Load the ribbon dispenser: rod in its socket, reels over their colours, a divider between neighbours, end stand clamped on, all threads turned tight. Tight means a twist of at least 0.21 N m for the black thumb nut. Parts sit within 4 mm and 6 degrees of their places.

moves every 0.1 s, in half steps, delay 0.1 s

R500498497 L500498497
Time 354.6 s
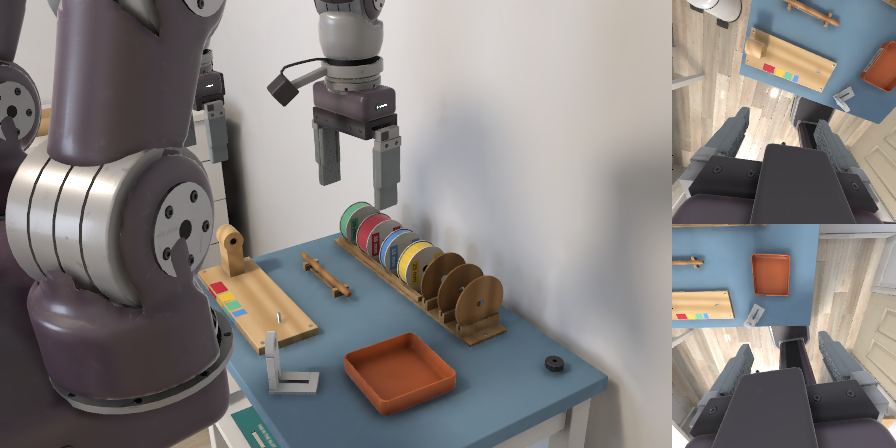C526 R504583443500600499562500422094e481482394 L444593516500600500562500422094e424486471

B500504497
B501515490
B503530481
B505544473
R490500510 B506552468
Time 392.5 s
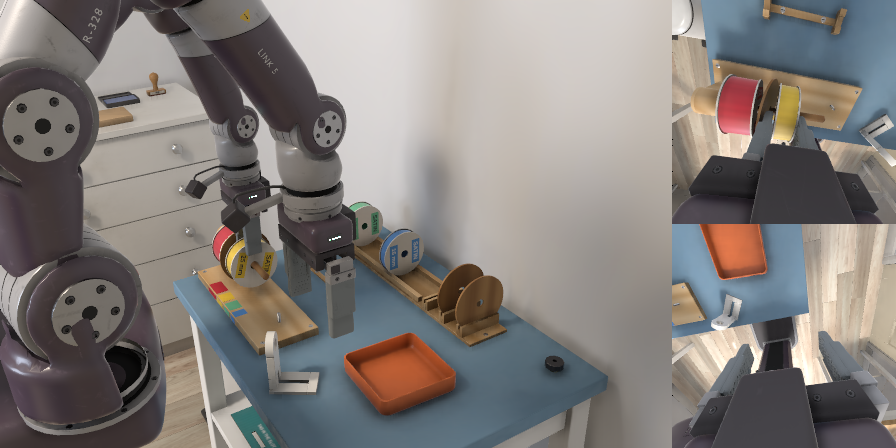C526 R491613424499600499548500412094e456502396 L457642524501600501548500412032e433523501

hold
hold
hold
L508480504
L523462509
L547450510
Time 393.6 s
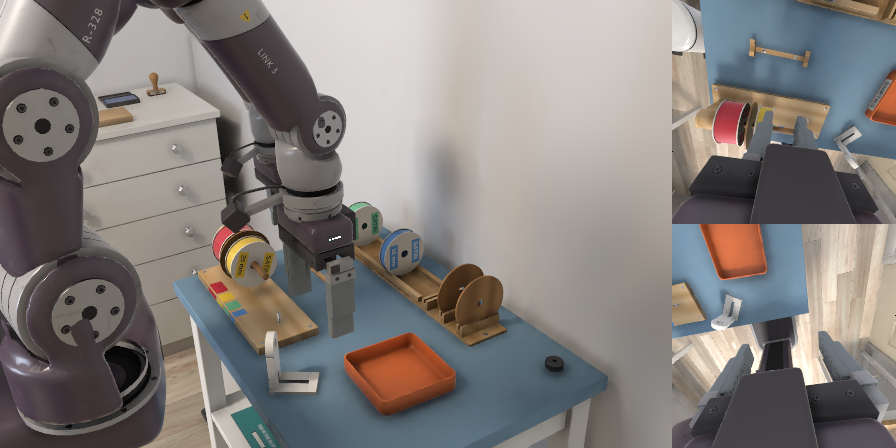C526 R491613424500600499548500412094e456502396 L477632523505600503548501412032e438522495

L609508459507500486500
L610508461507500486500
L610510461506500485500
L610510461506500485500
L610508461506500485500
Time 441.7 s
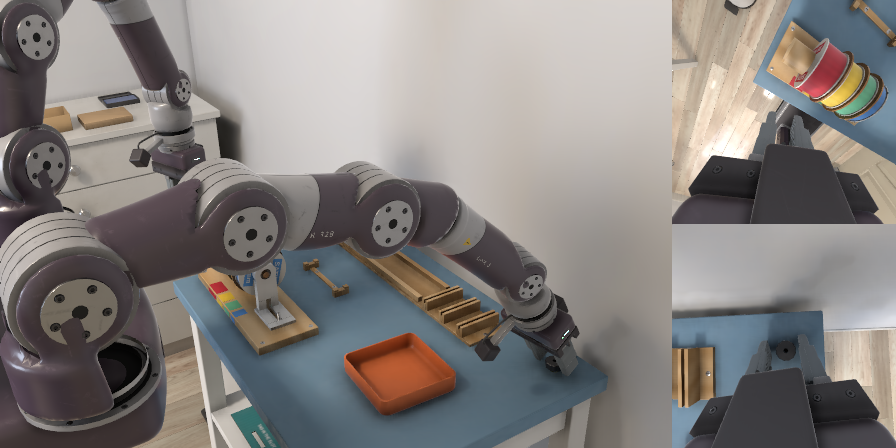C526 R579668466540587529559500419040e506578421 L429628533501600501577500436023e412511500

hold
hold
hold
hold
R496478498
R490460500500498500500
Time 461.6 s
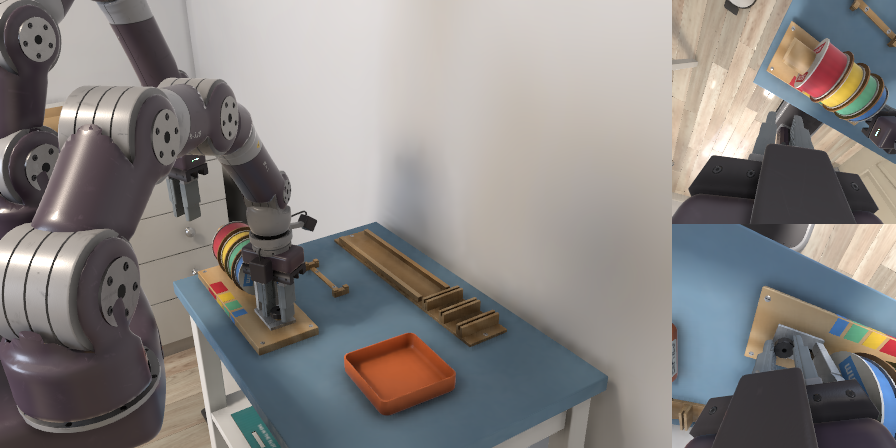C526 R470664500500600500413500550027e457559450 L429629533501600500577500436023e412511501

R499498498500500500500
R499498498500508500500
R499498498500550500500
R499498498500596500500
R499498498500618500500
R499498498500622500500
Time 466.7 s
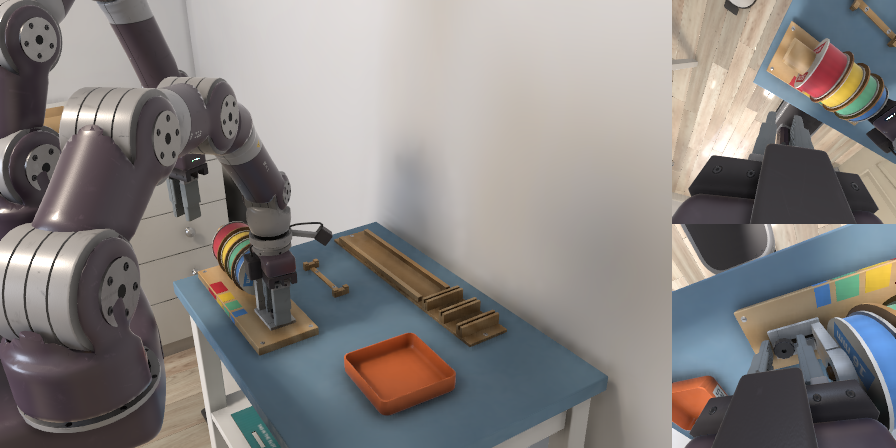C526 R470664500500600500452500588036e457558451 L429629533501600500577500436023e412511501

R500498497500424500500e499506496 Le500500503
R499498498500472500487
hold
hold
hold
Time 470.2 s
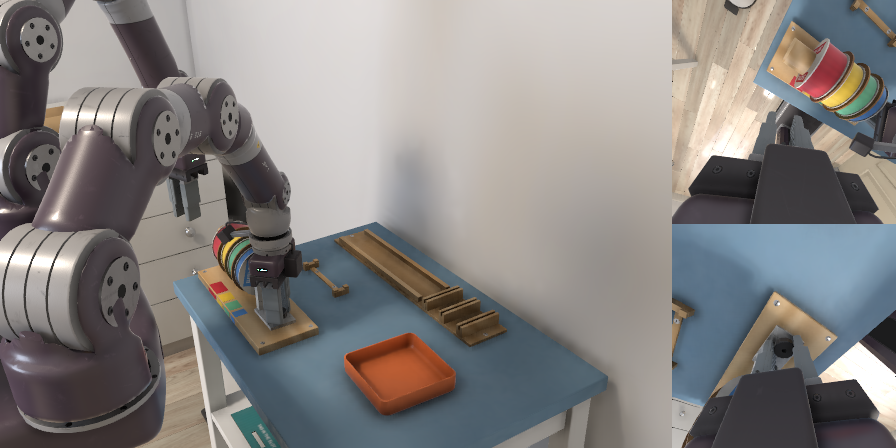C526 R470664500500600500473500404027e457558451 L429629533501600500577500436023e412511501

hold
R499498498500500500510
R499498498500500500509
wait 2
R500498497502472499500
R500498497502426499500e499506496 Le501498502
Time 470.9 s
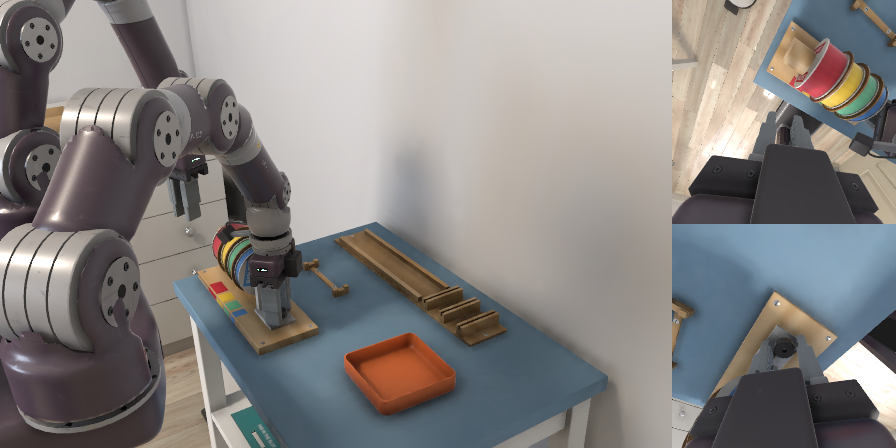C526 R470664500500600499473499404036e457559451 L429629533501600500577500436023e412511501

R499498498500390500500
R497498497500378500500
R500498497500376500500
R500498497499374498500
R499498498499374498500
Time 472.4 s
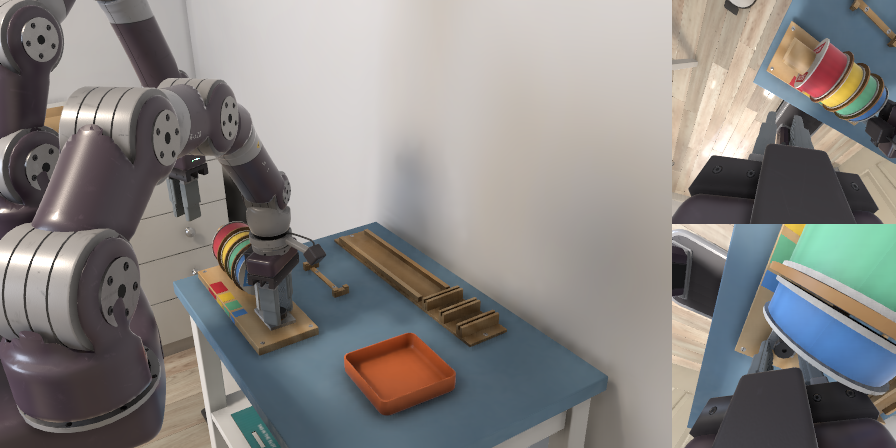C526 R470664500500600500528500596036e456559451 L429629533501600500577500436023e412511501

R499498498500376500500
R500498497500376500500
R500498497502376499500
R500498497502402499500
R499498498500450500500
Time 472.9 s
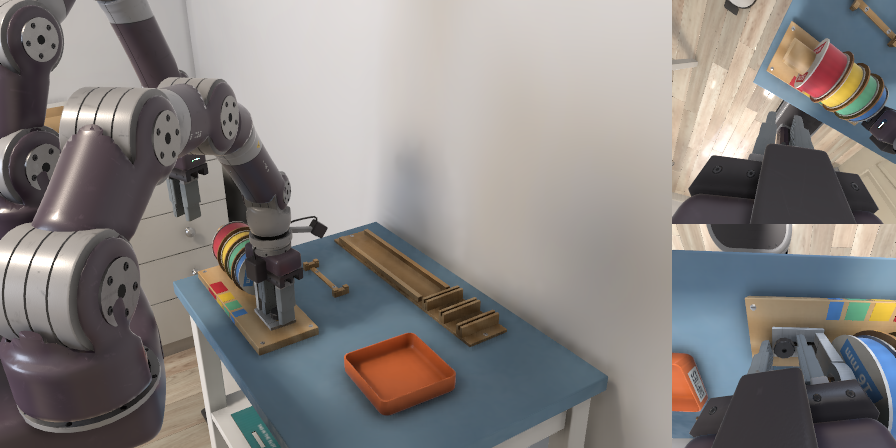C526 R470664500500600500426500568036e457558451 L429629533501600500577500436023e412511501

R497498497500486500487
hold
hold
R499498498
R499498498500528500496
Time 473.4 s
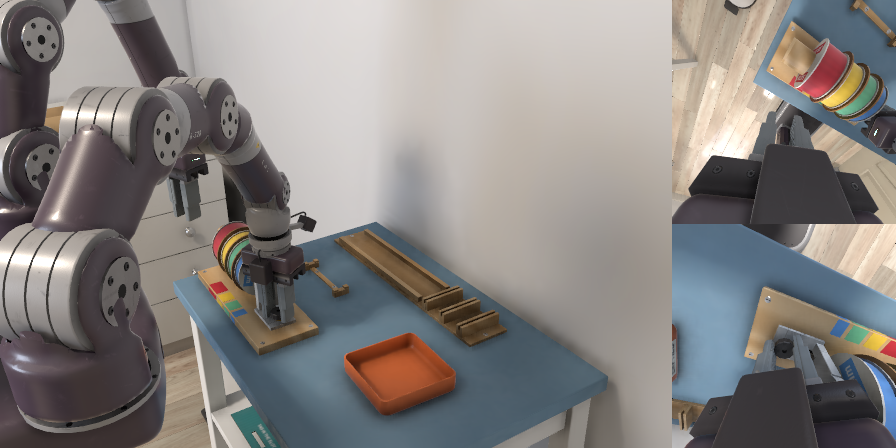C526 R470664500500600500413500549027e456558451 L429629533501600500577500436023e412511501

R499498498500574500500
R499498498501610502500
R499498498501622502500
R499498498501624502500
R499498498500624500500
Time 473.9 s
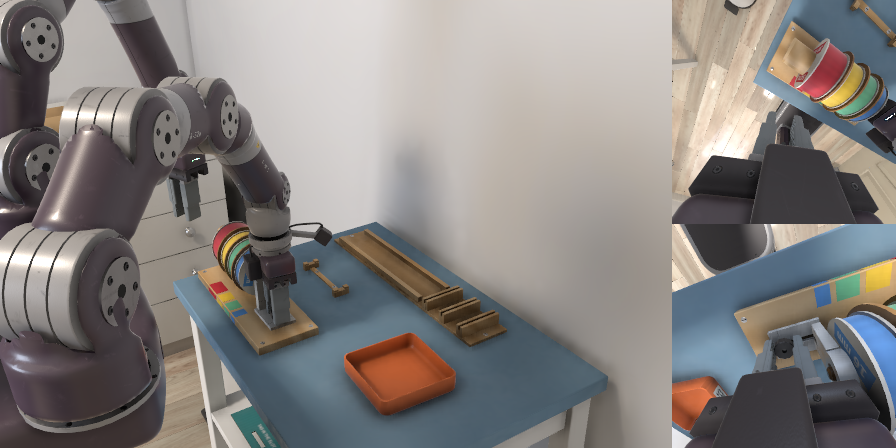C526 R470664500500600500474500596027e457558451 L429629533501600500577500436023e412511501

R499498498500624500500
R500498497500624500500
R500498497501624502500
R500498497501624502500
R500498497500624500500
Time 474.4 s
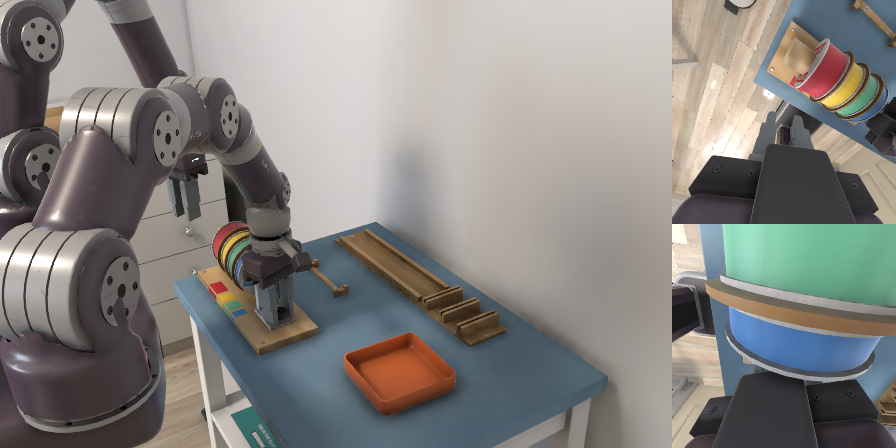C526 R470664500500600500575500566027e457558451 L429629533501600500577500436023e412511501

R500498497500624500500
R499498496500626500500
R497498497500624500500
R497498497501624502500
R497498497501624502500
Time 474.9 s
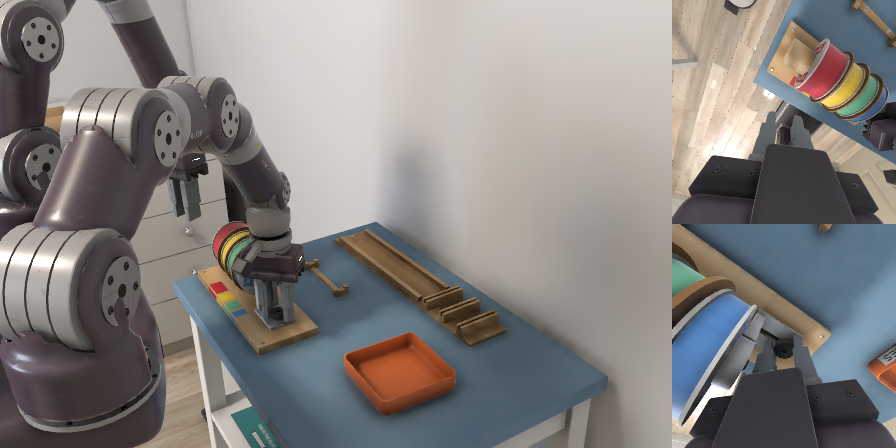C526 R470664500500600500592500462027e457558451 L429629533501600500577500436023e412511501

R497498497501624502500
R497498497501624502500
R497498497501626502500
R497498497501624502500
R497498497501598502500
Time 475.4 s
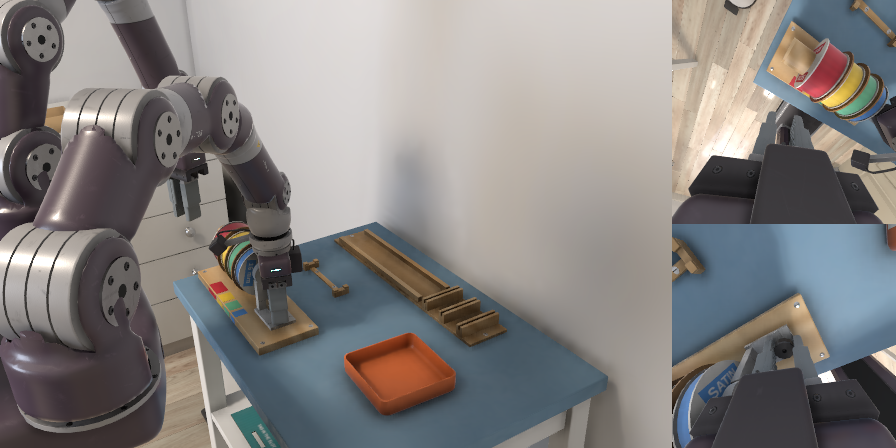C526 R470664500500600499505499400027e457558451 L429629533501600500577500436023e412511501

R497498497501550502500
hold
hold
R499498498500500500510
R499498498500500500509
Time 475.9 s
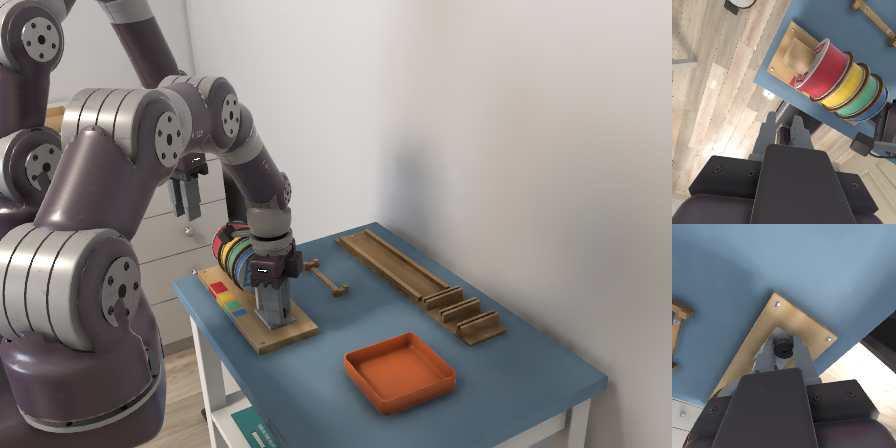C526 R470664500500600500472500404027e457558451 L429629533501600500577500436023e412511501

hold
R499498498
R499498498502492499500
R500498497502454499500
R500498497500412500500
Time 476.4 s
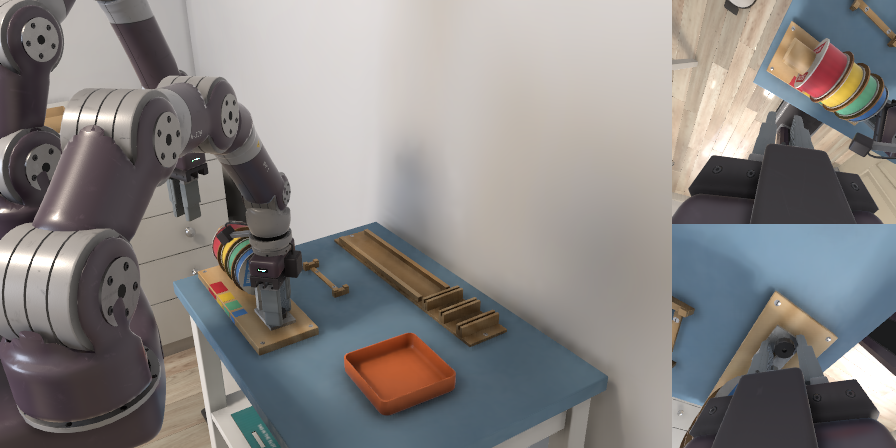C526 R470664500500600500477500403036e457558451 L429629533501600500577500436023e412511501

R500498497500390500500
R499498498500388500500
R500498497500386500500
R499498496499386498500
R499498496499386498500
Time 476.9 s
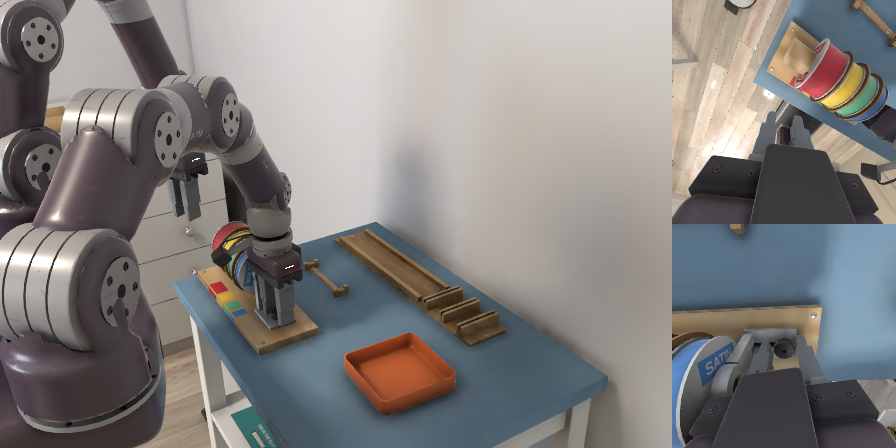C526 R470664500500600500568500427036e457558451 L429629533501600500577500436023e412511501

R499498498500388500500
R499498498500386500500
R499498498500386500500
R500498497500386500500
R500498497500388500500
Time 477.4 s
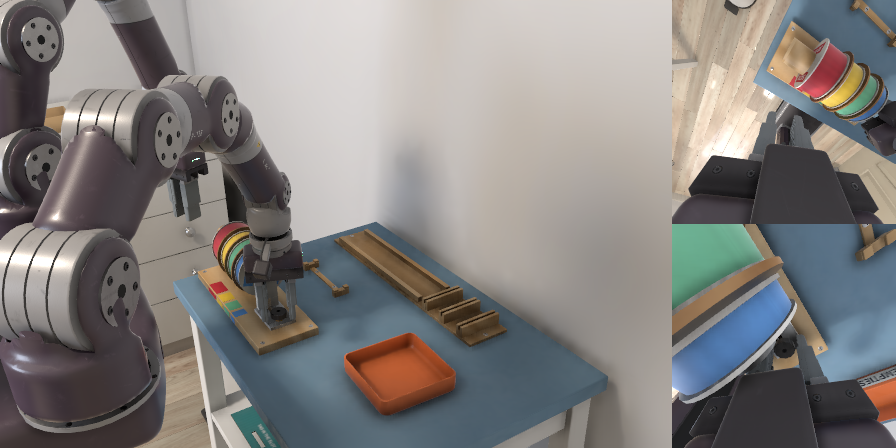C526 R470664500500600500596500530036e457558451 L429629533501600500577500436023e412511501

R499498496502388499500
R497498497502386499500
R499498498500386497500
R500498500499386498500
R500498497500388500500
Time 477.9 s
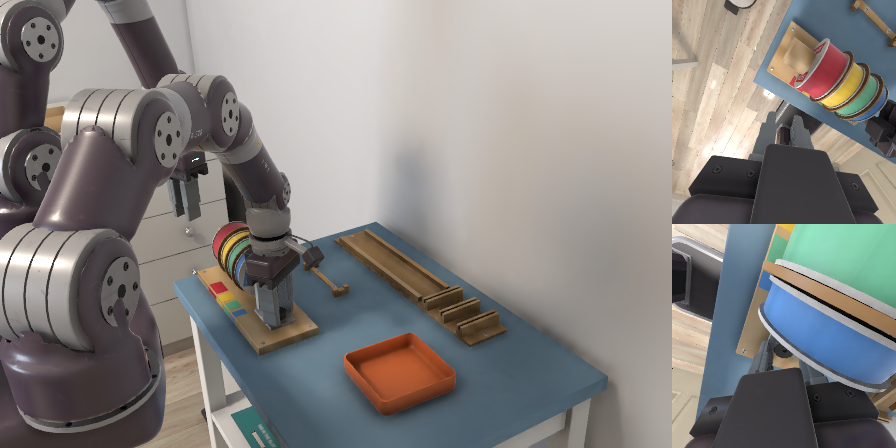C526 R470664500500600500534500594036e457558451 L429629533501600500577500436023e412511501

R500498497500388500500
R500498497500386500500
R499498498500394500500
R499498498502434499500
R499498498502474499481
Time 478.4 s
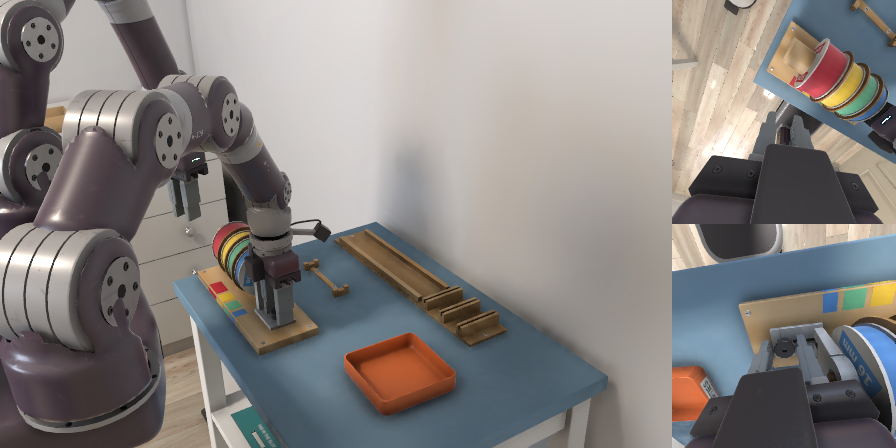C526 R470664500500600499442500582036e457558452 L429629533501600500577500436023e412511501

hold
hold
hold
R500498497500508500500
R500498497500544500500
R500498497500586500500
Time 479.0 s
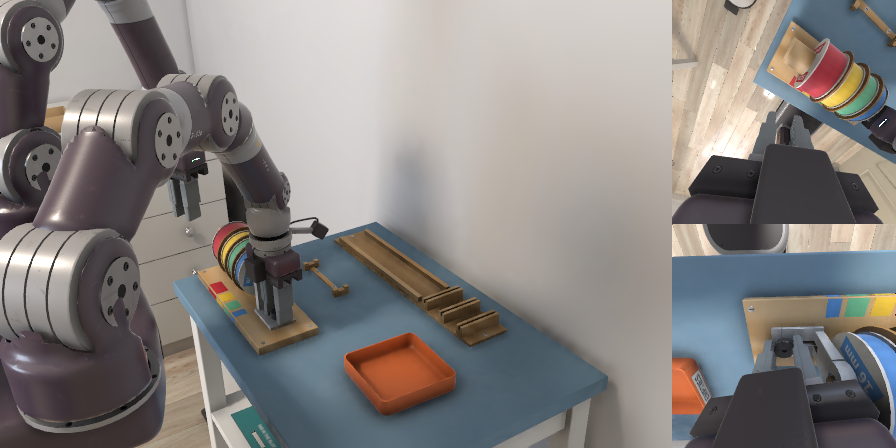C526 R470664500500600500440500580027e457558451 L429629533501600500577500436023e412511501

R500498497501608502500
R500498497501612502500
R499498498501612502500
R499498498500612500500
R499498498500612500500
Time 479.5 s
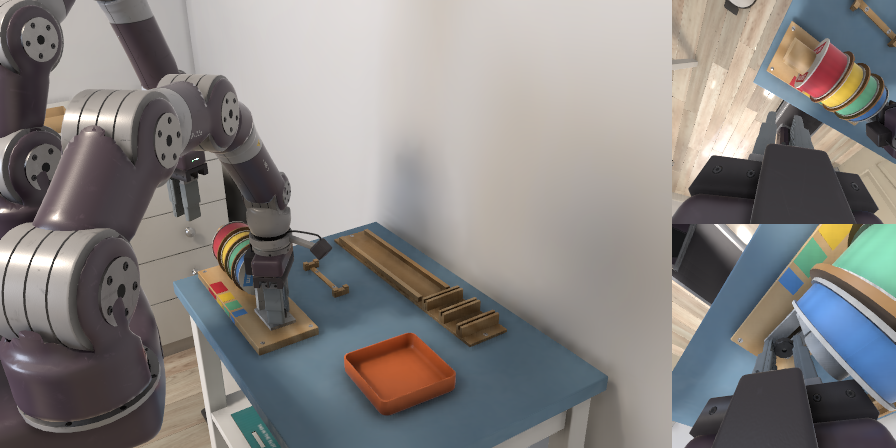C526 R470664500500600499534500594027e457558452 L429629533501600500577500436023e412511501

R499498498501612502500
R499498498501612502500
R500498497500612500500
R500498497500612500500
R500498497500612500500
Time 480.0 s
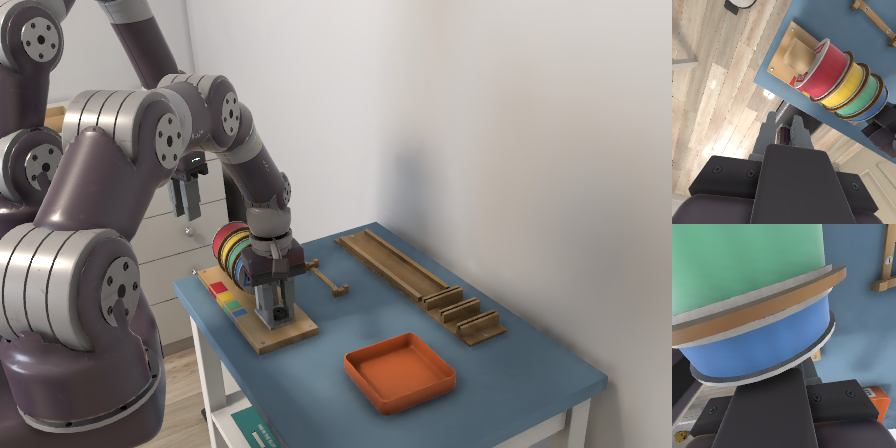C526 R470664500500600499595500531027e457558452 L429629533501600500577500436023e412511501

R500498497500612500500
R500498497502612499500
R500498497502612499500
R500498497500612500500
R500498497500608500500
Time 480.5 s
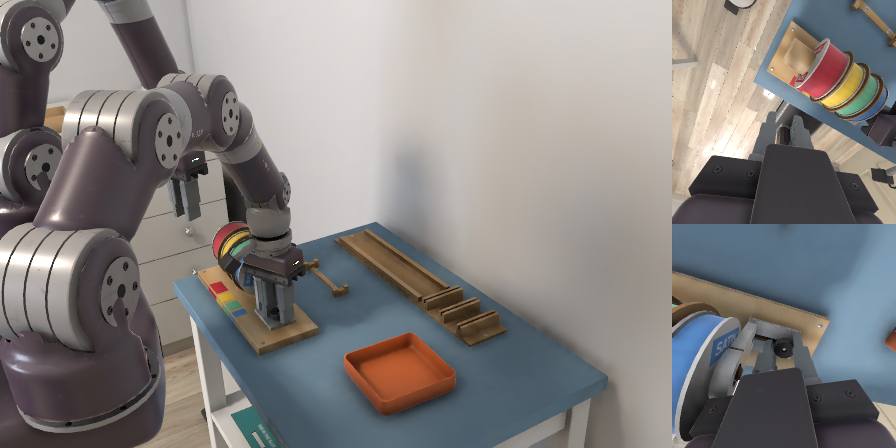C526 R470664500500600500577500436027e457558452 L429629533501600500577500436023e412511501

R500498497500600500500
R500498497502574499500
R499498498502544499500
R497498497500520500500
hold
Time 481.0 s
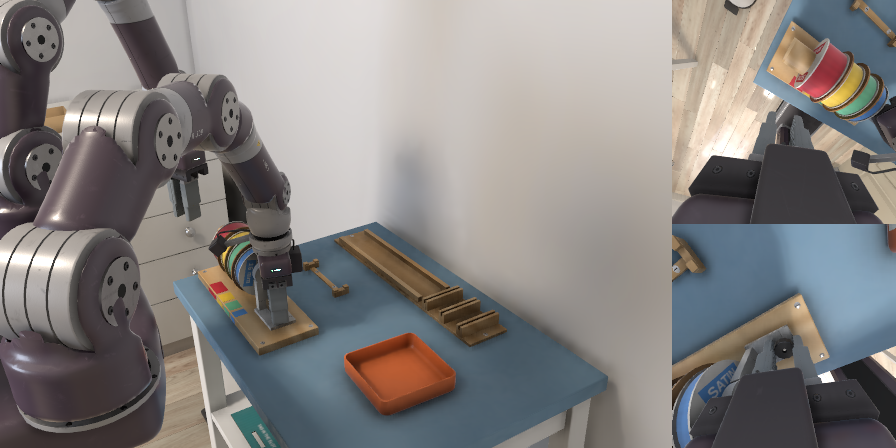C526 R470664500501600500516500401026e457558452 L429629533501600500577500436023e412511501

hold
R497498497501504502516
hold
R500498497
R500498497500500500500
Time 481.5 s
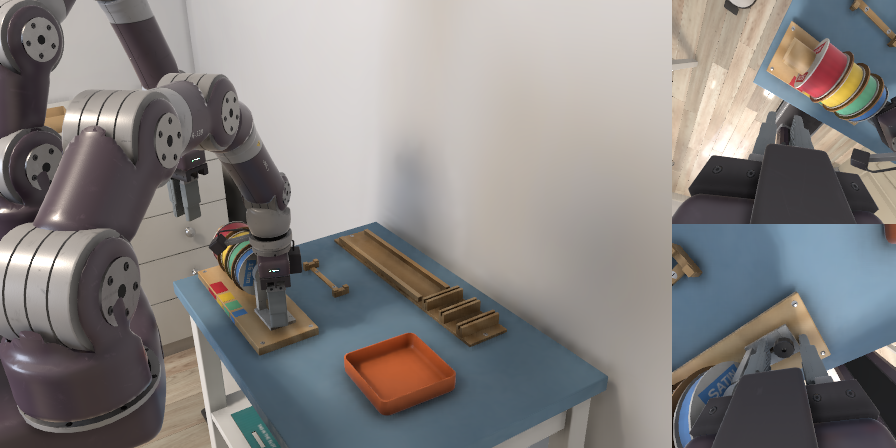C526 R470664500500600500512500401042e457557452 L429629533501600500577500436023e412511501

R500496497
R499480498
R499460493
R500438472500492500500
R501426445500486500500
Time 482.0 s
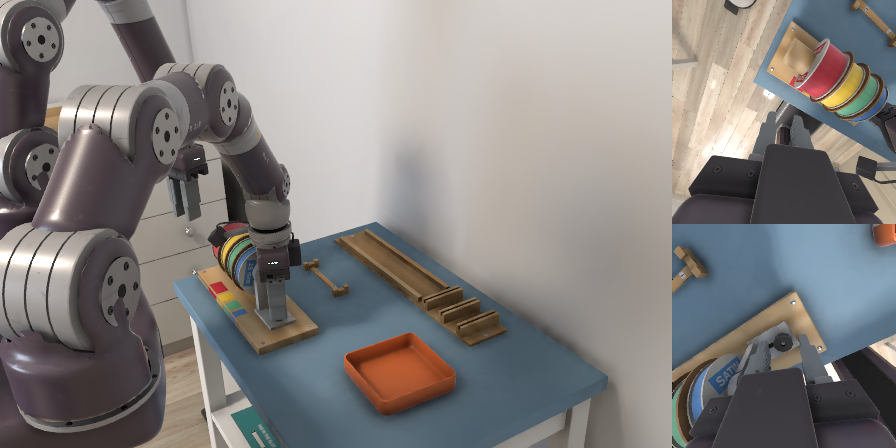C526 R470659499500600500513500401042e457554451 L429629533501600500577500436023e412511501

R501422426500482500500
R502422418499480498500
R502422418497478500500
R502426421497480500500
R502440433497484500500
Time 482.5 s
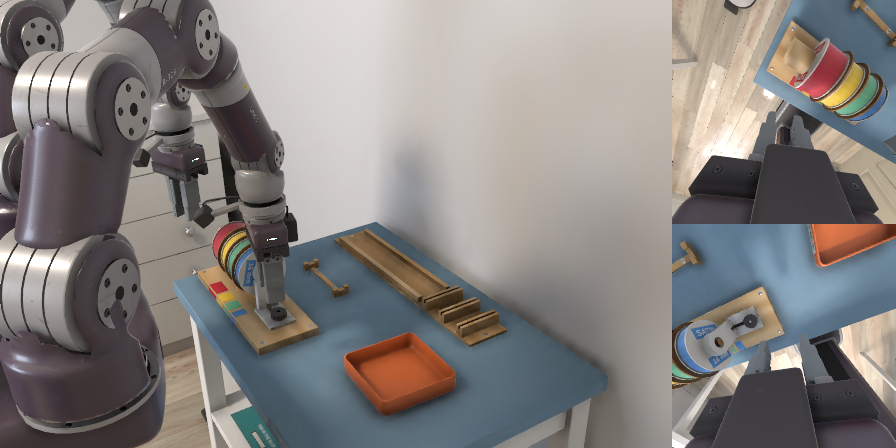C526 R471639480500600501530501405042e456532437 L429629533501600500577500436023e412511501

R500458450497488500500
R500476472
hold
R500498497
hold
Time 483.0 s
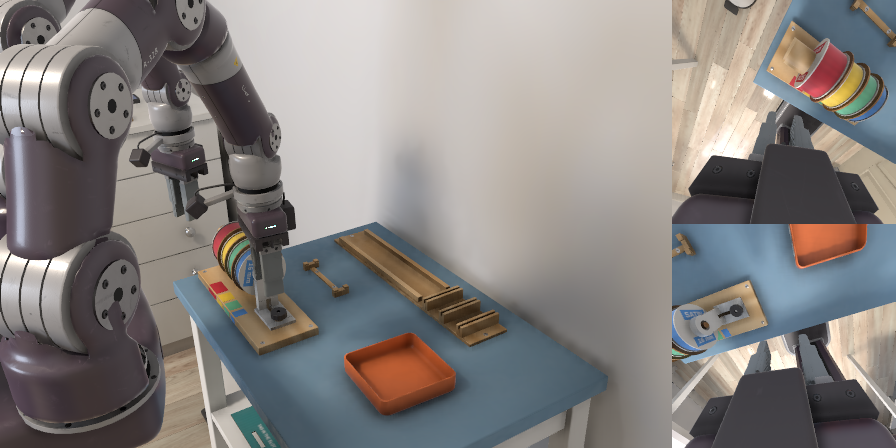C526 R471632472501600500536500407042e455522428 L429629533501600500577500436023e412511501

hold
hold
hold
R500498497
hold
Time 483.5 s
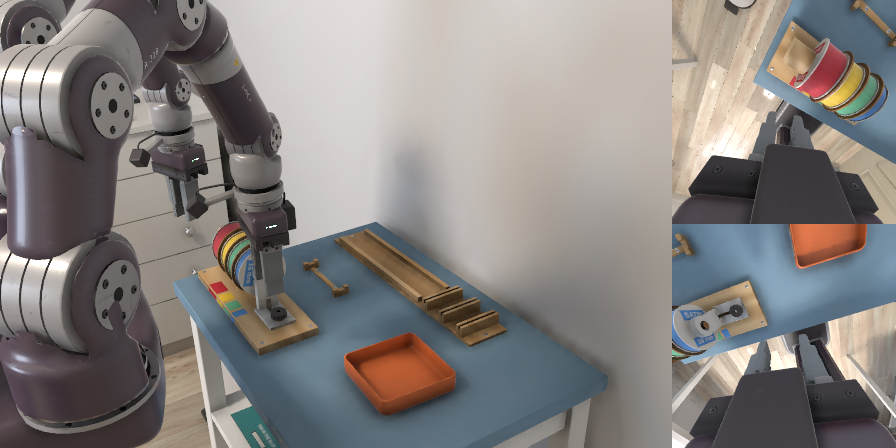C526 R471632472501600500536500407042e455522428 L429629533501600500577500436023e412511501

hold
hold
hold
hold
hold
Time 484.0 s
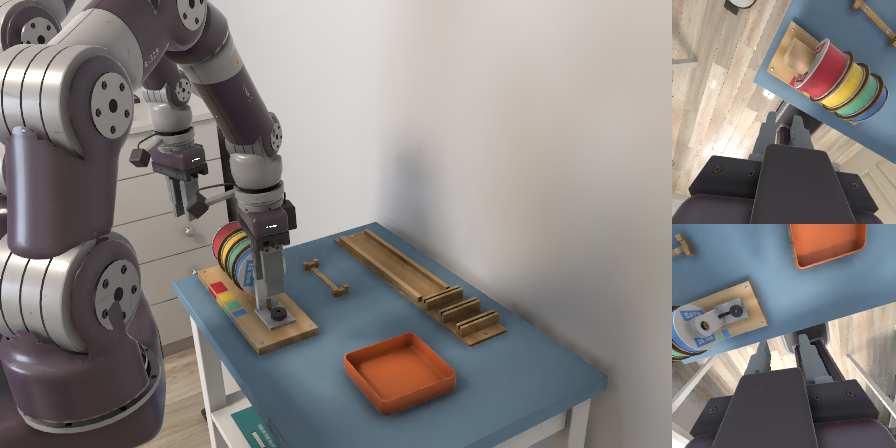C526 R471632472501600500536500407042e455522428 L429629533501600500577500436023e412511501

done
